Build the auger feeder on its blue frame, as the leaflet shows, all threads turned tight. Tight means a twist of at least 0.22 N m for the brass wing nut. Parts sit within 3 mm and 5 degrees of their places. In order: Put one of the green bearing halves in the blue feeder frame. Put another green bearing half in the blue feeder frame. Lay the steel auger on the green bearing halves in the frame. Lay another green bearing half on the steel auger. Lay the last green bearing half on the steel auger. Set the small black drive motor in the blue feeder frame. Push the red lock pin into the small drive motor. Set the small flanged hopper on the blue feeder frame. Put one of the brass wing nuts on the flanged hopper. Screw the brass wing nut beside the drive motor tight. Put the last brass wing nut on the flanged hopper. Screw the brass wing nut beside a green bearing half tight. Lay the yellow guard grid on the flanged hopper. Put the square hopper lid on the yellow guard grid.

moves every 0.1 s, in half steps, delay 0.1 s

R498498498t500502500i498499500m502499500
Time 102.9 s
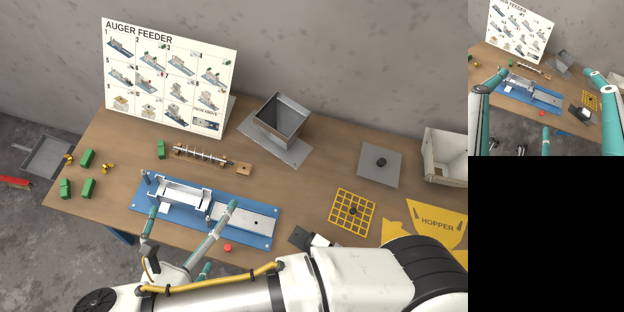C563 R489663291523563575593508465175t500404700i583548700m417548700e555597256

Rt500507500i493496501m507496501
Rt500525505i477487506m523487506
Rt500529506i475486506m525486506
Rt500529504i475485504m525485504
Rt500526501i478487501m522487501
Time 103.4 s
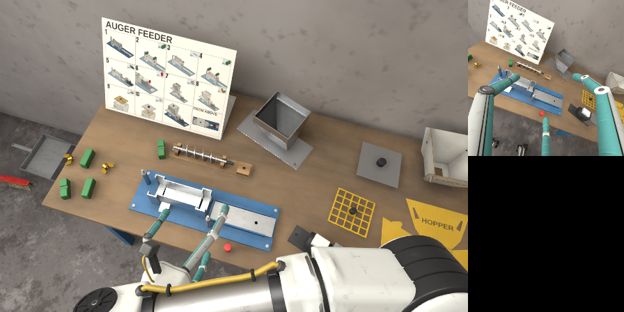C563 R489663291523563575593508465123t500433705i559534705m441534705e556597256

Rt500520500i483490500m517490500
Rt500516498i486492498m514492498
Rt500512497i490494497m510494497
Rt500510497i492495497m508495497
Rt500509496i492495496m508495496
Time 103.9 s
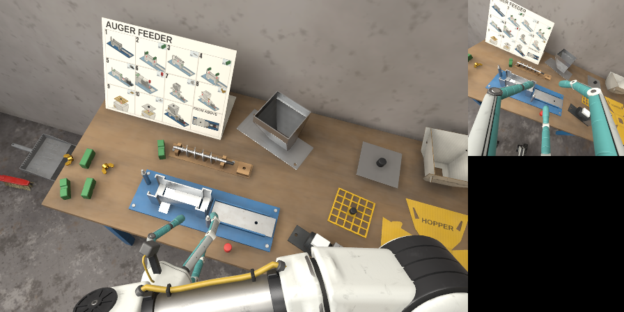C563 R489663291523563575593508465063t500463703i533519703m467519703e556597256

Ri493496497m507496497
hold
Rm502499499
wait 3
R496498498
R494496496
hold
hold
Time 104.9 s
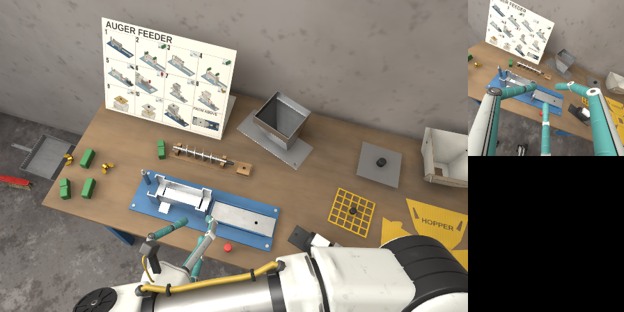C563 R489663291523563575593508465046t500471699i526514700m475514699e556597257

hold
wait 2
R496492496e506504506
R496482496e507502510
R496468494502500500500e507496512
R498456494e509488507
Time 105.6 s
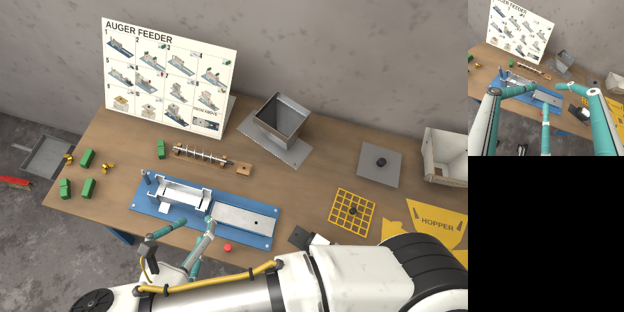C563 R488661291523563575593508465046t500471699i526514700m475514699e555596257

R498444494e510478503
R498434496e512472497
R498426498e514468495
R496426498e513464491
R498432500e511462491
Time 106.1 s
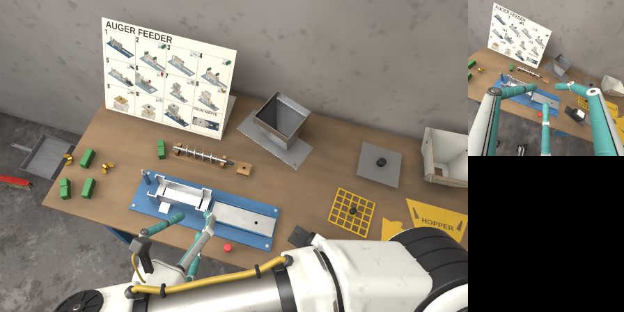C563 R488650290523562575593509465046t500471699i526514700m475514699e556591258

R498438498e511460491
R498436498e511460491
R496436498e509458491
R496440500e509458491
R496440500e510458493
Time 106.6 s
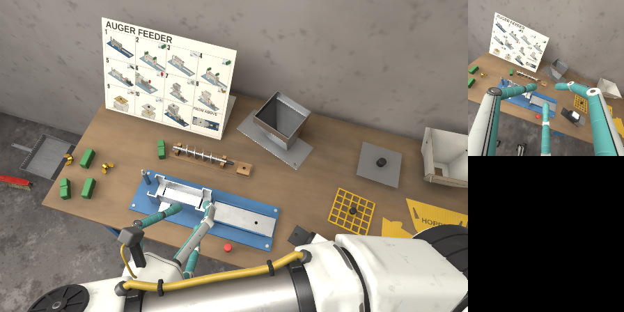C563 R488637290523562575593509465046t500471699i526514700m475514699e557583256

R498440500e510458493
R498438498e510458493
R498442498e510458495
R498442500e510458495
R498440500e510456495
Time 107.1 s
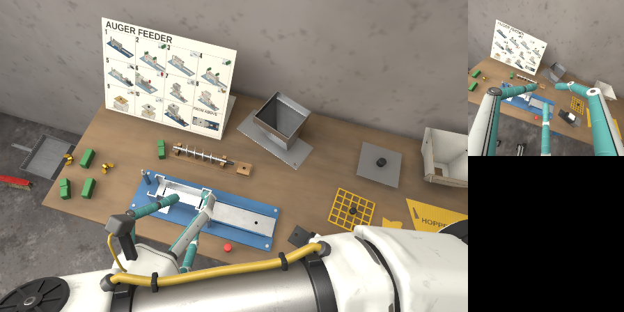C563 R488626290523562575593509465046t500471699i526514700m475514699e557573255

R498440500e508456497
R496438498e508456499
R496438500e508458499
R496444500e506460502
R496442500e508460501
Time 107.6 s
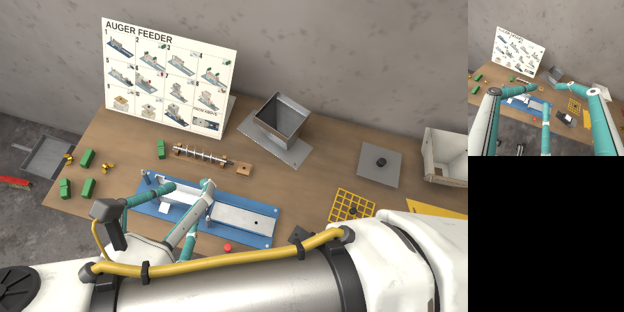C563 R488614291523562575593509465046t500471699i526514700m475514699e558564255

R498444498e506460504
R498444498e506460506
R498450498e505462510
R496460498e505470510
R496472498498500500500e505484510
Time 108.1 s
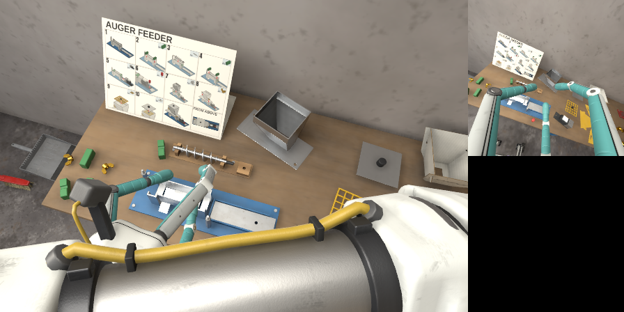C563 R488604291523562575593509465046t500471699i526514700m475514699e558556256

R496484498e505498508
hold
hold
hold
hold
B503503503
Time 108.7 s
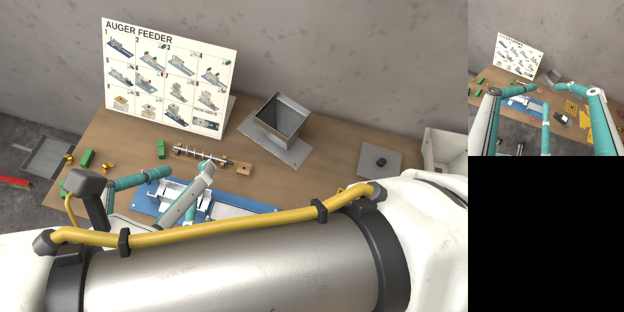C563 R488601291523563574593508465046t500471699i526514700m475514699e557553258

B509512511
B517525523
R486500507500500498500 B524537533
R476498507 B530546540
B534551545
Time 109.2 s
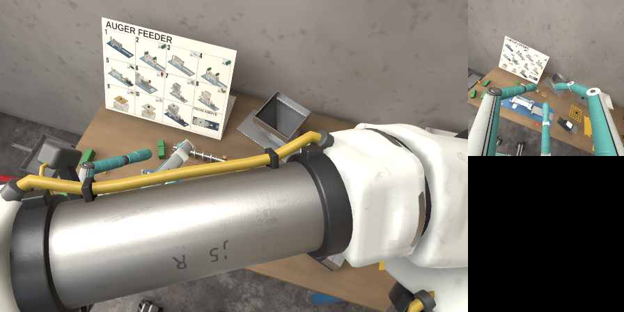C563 R478601300518563576595509470046t500471699i526514700m475514699e544553273

B534552546
B532548544
B528541539
B523531531
B515520520
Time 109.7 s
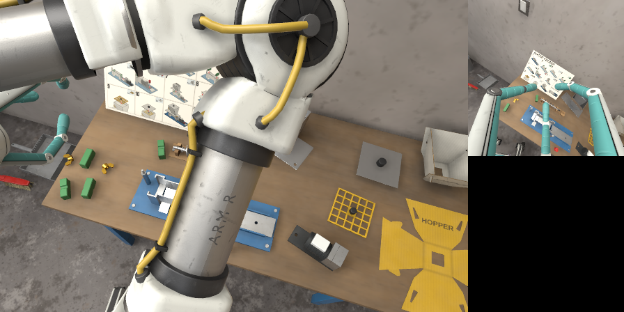C563 R433601323507563578599507486046t500471699i526514700m475514699e508553306

hold
hold
hold
hold
hold
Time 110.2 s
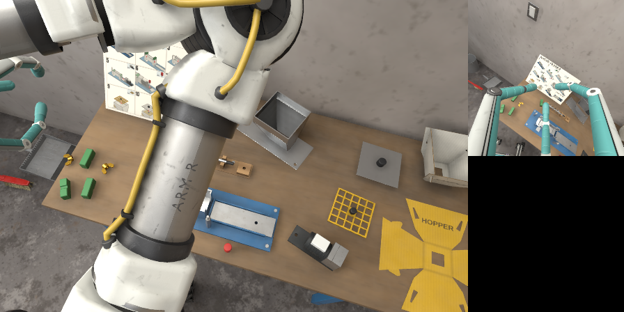C563 R428601326503562578599508489046t500471699i526514700m475514699e504554312

hold
hold
hold
hold
hold
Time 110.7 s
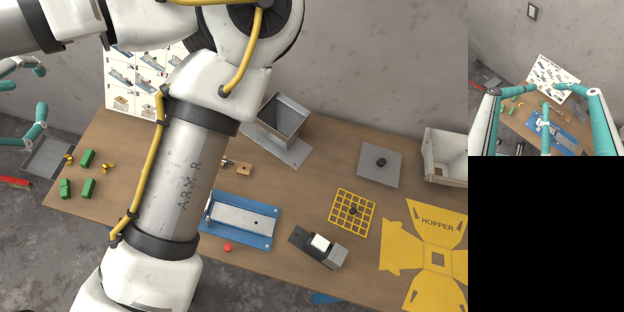C563 R427601327503563578599508489046t500471699i526514700m475514699e501553313

hold
hold
hold
hold
hold
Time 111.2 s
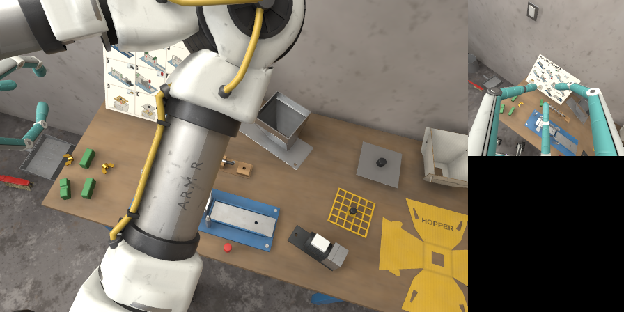C563 R427601327503563578599508489046t500471699i526514700m475514699e502553313

R494502501496500497500
R490506508491500496500
R486514520483500493500
R482524533473498491500
R480534545466498488500
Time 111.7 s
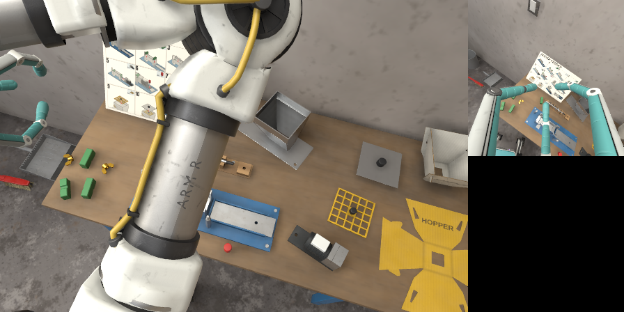C563 R426603329505567574599505489046t500471699i526514700m475514699e502554314

R478546557458496486500
R477558569452494485500
R479574582446492486500
R485590593441490487500
R492608602439490489500
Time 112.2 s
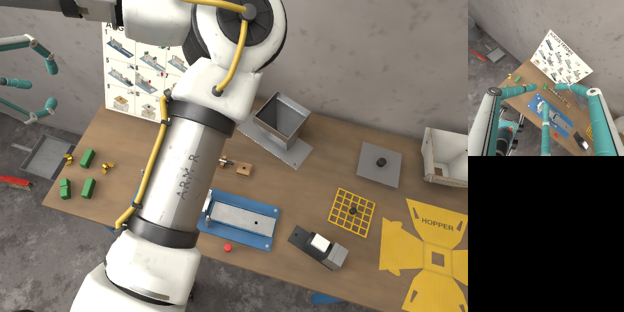C563 R423615340510586550599493492046t500471699i526514700m475514699e501565319

R501624608436488493500
R513642608438488495500e501602527
R526656606439488499500e500604522
R541670601443488502500e499602518
R553678591448488505500e502604513
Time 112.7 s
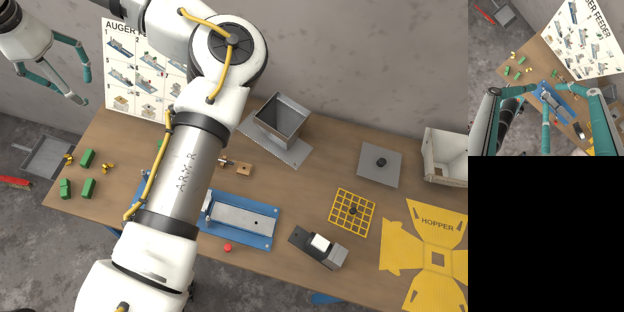C563 R425642359512599510599487505046t500471699i526514700m475514699e499584326

R563684578454490506500e501602508
R574682564458492507500e502598502
R578674551464494508500e500592500
R581662537470494507500e500578498
R579646524477494506500
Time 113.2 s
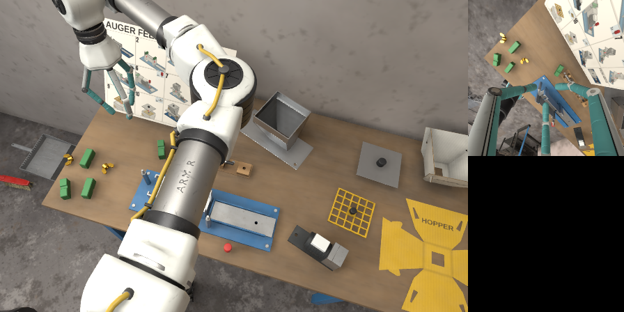C563 R438677371508597479599495513046t500471699i526514700m475514699e499603328

R572624515481496505500
R562600507485498503500
R548576503489498502500
R533548500
R516526499
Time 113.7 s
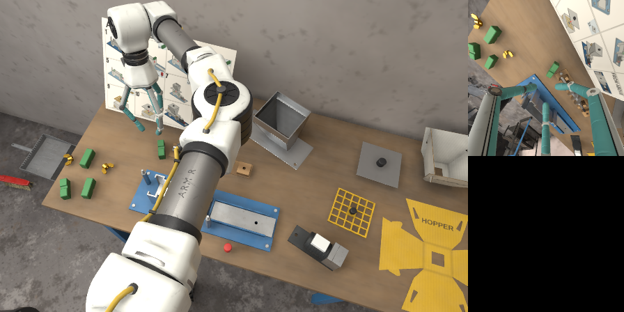C563 R451700374506594467599500516046t500471699i526514700m475514699e499615327

hold
R500502498500500500500
hold
hold
hold
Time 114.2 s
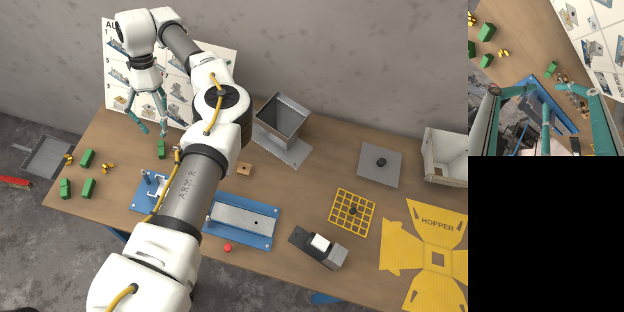C563 R452702374506594466599500517046t500471699i526514700m475514699e499617326

R499516496t500501500
R498538498
R498566498
R498580498
R496580497
R499566496
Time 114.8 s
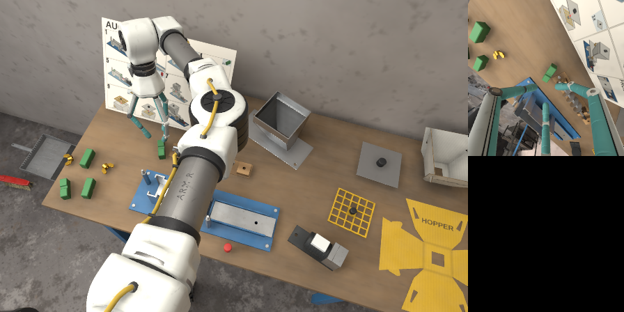C563 R452710374506594466599500517045t500472699i526514700m475514699e497621326

R498542498
R498520498
hold
hold
hold
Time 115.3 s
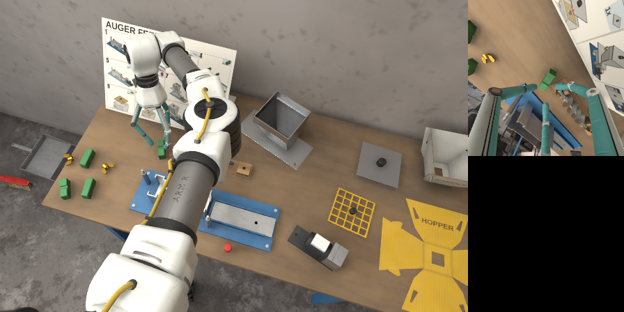C563 R452719374506594466599500517045t500472699i526514700m475514699e495626326

hold
R499512496
R499528496500502500500
R499544496
R500550498
R500546498
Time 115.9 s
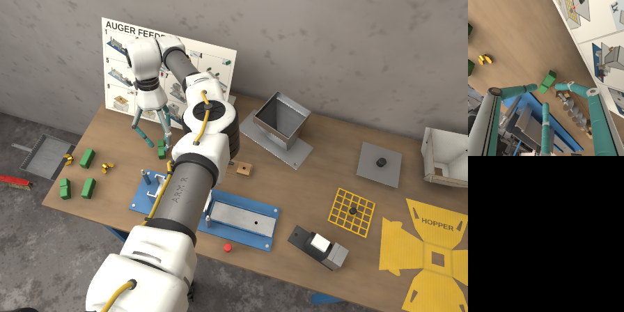C563 R452723373505594466599500516045t500472699i526514700m475514699e494628325

R498538498
R498522498
hold
hold
hold
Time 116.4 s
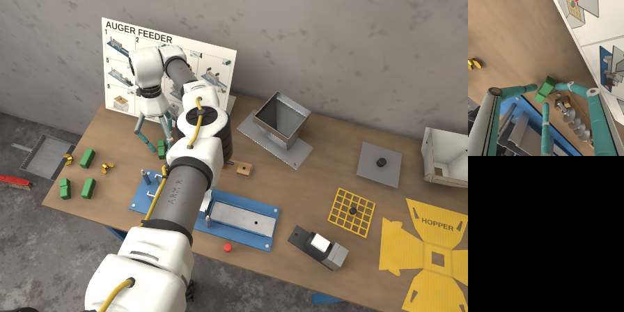C563 R452730374505594466599500516045t500472699i526514700m475514699e491631325

hold
Rt500503501i496498500m503499501
Rt500502501
Rt500502501i496498500m503498500
Rt500502501i496498500m504497500
Ri496498500m504497500
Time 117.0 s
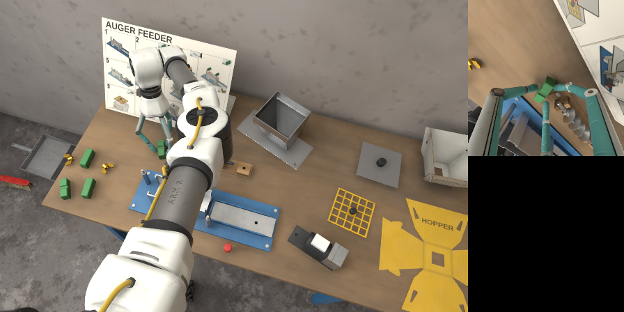C563 R452730374505594466599500516038t500474701i521512700m478513700e491632325

Rt500503501i496498500m504498500
Rt500504500i496498500m505498500
Rt500505500i496497500m505498500
Rt500505499m504498499
Rt500506499i496497499m503497499
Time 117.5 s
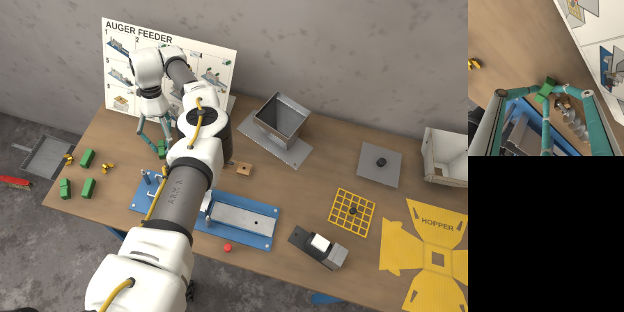C563 R452730374505594466599500516026t500479702i516509700m485510700e491632325

Ri495496498m504496498
Ri494496498m504495498
Ri495495498m504494498
Rm503493498
R499494496i497494499m503494499
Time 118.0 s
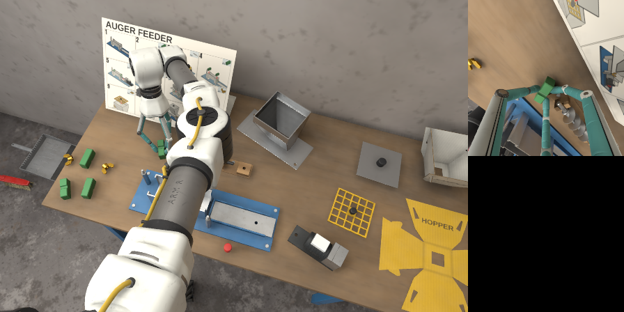C563 R452730374505594466599500516022t500479702i513508699m486508699e491632325

R499474496500498500500
R497450491502490502500
R498434479506466509500
R497430463509440516500
R497432449512416523500
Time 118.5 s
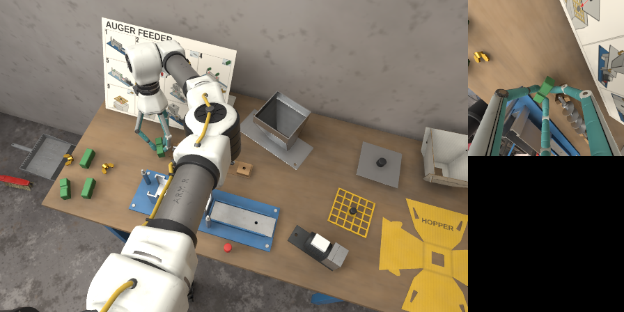C563 R452724372506595468597502525022t500478702i513507700m486507700e495629325

R496434442512402523500
R496436440514396523500
R497438438513392519500e574454475
R497440437511392516500e565454475
R497440437512390512500
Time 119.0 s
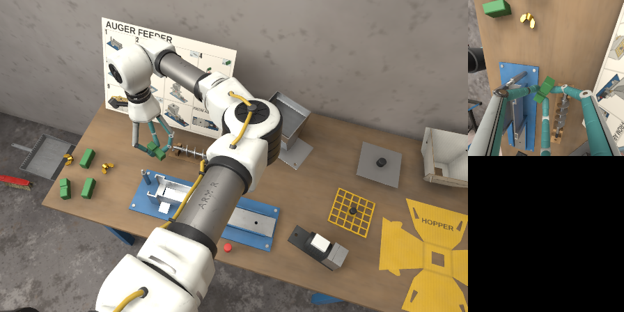C563 R452712363508598483559509580022t500478702i513507700m486507700e512620321

R497440437511390508500
R495442438511390506500
R495454438510390502500
R495466438509390497500
R497482438509390494500
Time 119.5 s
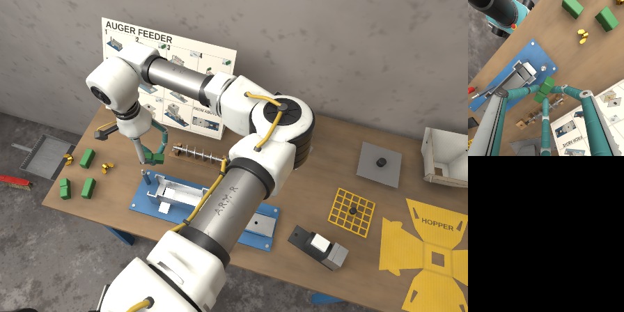C563 R452702352511599499488503599022t500478702i513507700m486507700e522611316

R497492438508390491500
R497500438508390489500
R497504438507392485500e516482491
R496508440507396483500e507480495
R496512444505406481500
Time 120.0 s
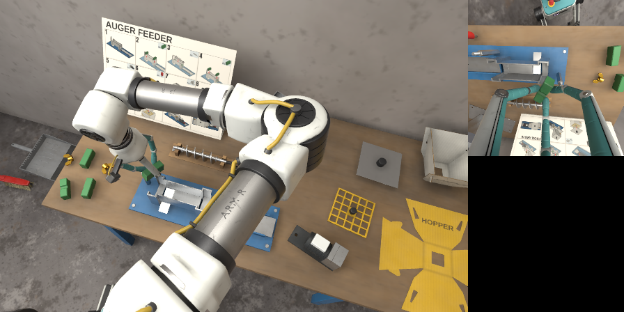C563 R452701341513598514424501565022t500478702i513507700m486507700e526608313

R495524459505428485500
R497536471502452488500
R499534486
hold
R499508496500496500500
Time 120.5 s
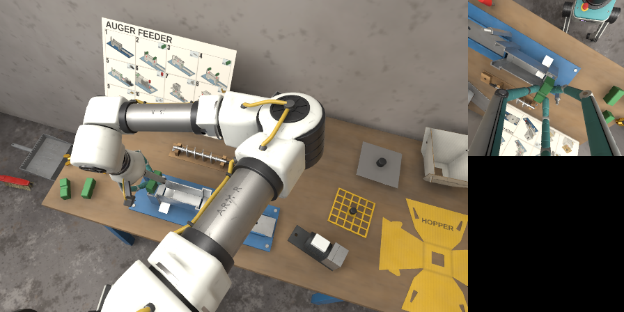C563 R452706335514597522405507530022t500478702i513507700m486507700e525607314

hold
hold
hold
R496502499502502500500
R496508499502502502500
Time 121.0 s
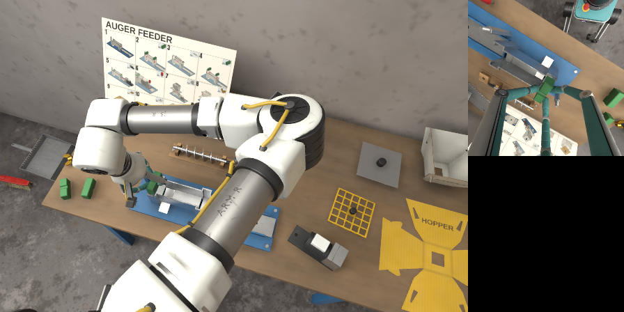C563 R452707335513597522404507529022t500478702i513507700m486507700e526608314

R498512500
R498512500
R500508502502500500500
R499504504504500499500
R498504500511500498500
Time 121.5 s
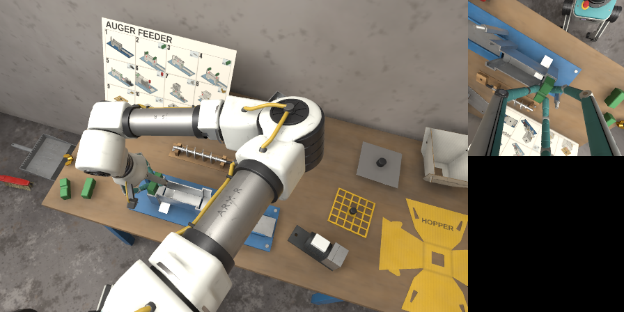C563 R452710336513597523405505530022t500478702i513507700m486507700e526609314

R497506493515500495500
R496508491517500495500
R496508491515500497500
hold
R497502495
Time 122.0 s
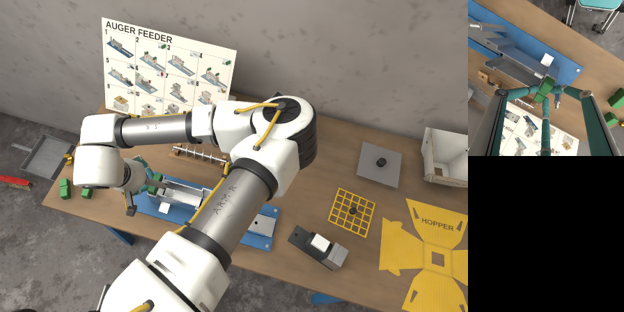C563 R452711336515594531405505530022t500478702i513507700m487507700e524610315

R499500496502500498500
R498498498
hold
hold
R498518498
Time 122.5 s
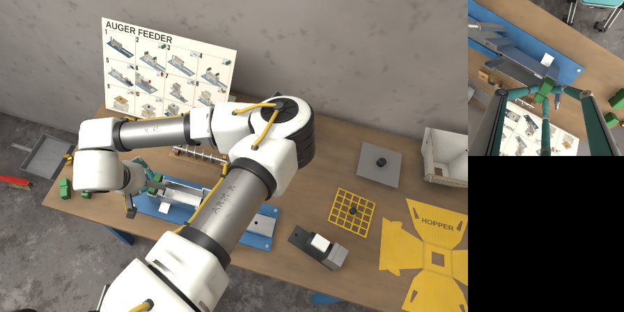C563 R452711335515593533405505530022t500478702i513507700m487507700e523611315

R498540498
R498558498
R498564498
R498556498i501501500m500501500
R498542498i502501499
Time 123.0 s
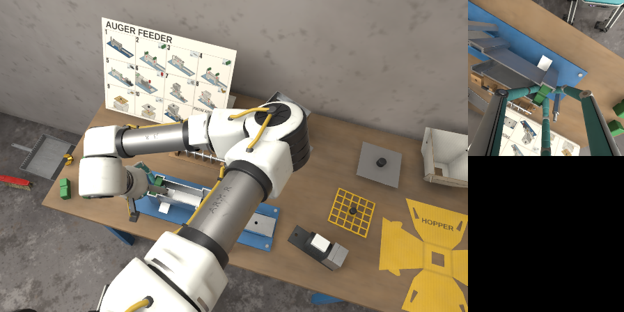C563 R452720335515593532405505530022t500478702i512507700m487507700e522615316

R498524498
R496512497t500505499i502499500m500498500
Ri502497500
Ri501496501
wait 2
Rt500504499i499499500m500499500
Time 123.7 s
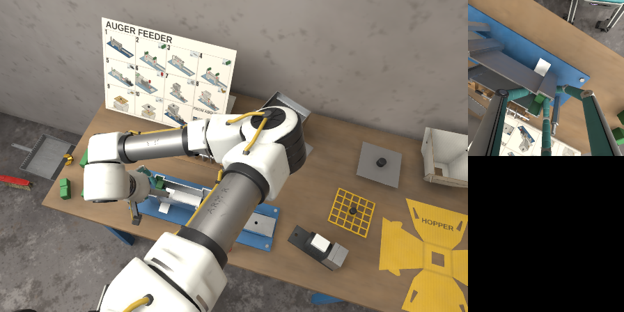C563 R452725335515593533405505530024t500478702i514509700m486509700e520618316

Rt500501500i500500499
Rt500499500i501500500m499500500
Rt500499500i502501500m499501500
Rt500498500i503501500m498501500
R498496498t500498500i503501500m497502500
Rt500495499i505503500m495503500
Rt500498498i503502500
Rt500501498i502501500m497501500
Rt500503499
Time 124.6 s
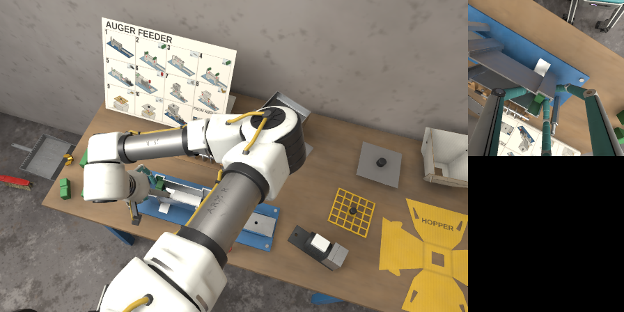C563 R452724335515593533405505530035t500473701i519512700m481512700e520618316

hold
Rt500502500
R498494500
R498482500
R498462498
R498438498m500499500
R498420498
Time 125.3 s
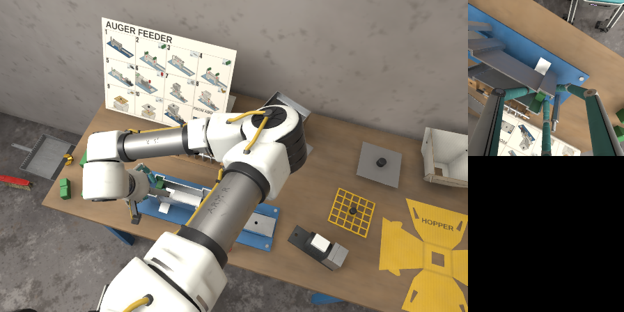C563 R452722335515593533405505530034t500477700i520512700m480512700e521617316

R498418498
R498428498
R498452498
hold
hold
